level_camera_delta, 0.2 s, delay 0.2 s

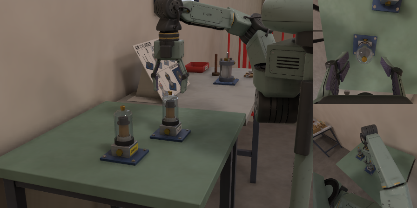R 37 269 1135, 0 100 0, -96 0 28, 78. Base. Camera 434, -1 28 96, 100 2 0

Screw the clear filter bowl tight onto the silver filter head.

R500460500500500500500 B500500500
